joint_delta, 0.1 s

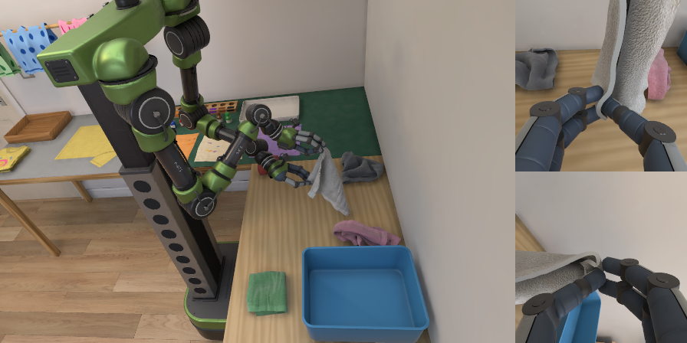R joints -46 -1 126 -29 -99 58, 508 -33 326, 92 -31 -24, 17 -24 96, 0, tips 0 -4 142, 12 9 146, -12 3 143. L joints -33 -24 111 38 -26 64, 452 11 139, 88 -9 -46, -13 -99 -6, 0, tips 0 7 146, 12 -6 148, -12 -4 148. Torso joints 718. Base. Camera 508 -933 1062, -18 73 -66, 98 9 -17

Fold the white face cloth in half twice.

R510483521515509474500t500508497i500489495m500496498 L522490523483453468500t500481490i500515493m500515493 B500500500
